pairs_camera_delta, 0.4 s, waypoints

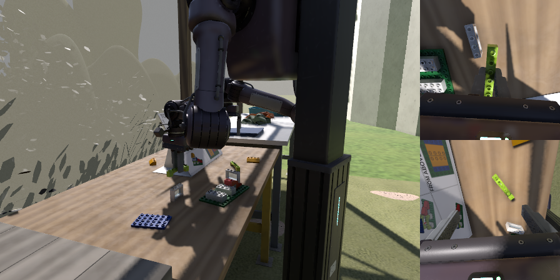R 72 -38 1191, 1 98 19, 93 6 -37, 110. L -114 102 928, 1 98 19, -77 -12 63, 14. Base. Camera 1106, -1 -98 -19

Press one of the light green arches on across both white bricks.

R: position x=+0 y=+0 z=+1 rotation rx=+0.2 ry=+0.0 rz=+0.1 | L: position x=+101 y=+8 z=-31 rotation rx=+0.1 ry=-4.6 rz=-1.2 grip=-14 | base forward=+0 left=+0 turn_left=+0.0
